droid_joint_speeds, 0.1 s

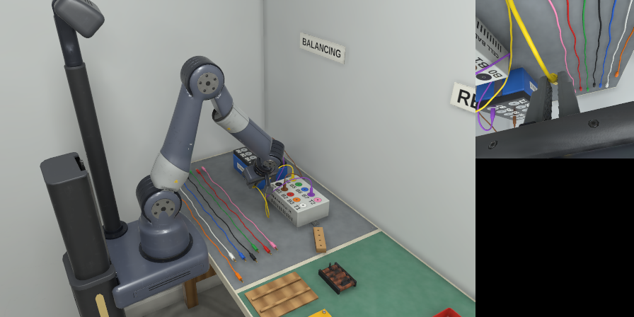R joints 8 31 108 45 55 53, 421 82 157, 2 58 -82, -100 2 -1, 11. Torso joints 550. Base. Camera -210 -995 966, 41 77 -49, 87 -49 -4

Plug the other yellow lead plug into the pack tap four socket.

[-0.51, -0.34, -0.39, -0.92, 0.27, 0.97, 1.00, 0.000, 0.000, 0.000, 0.00]
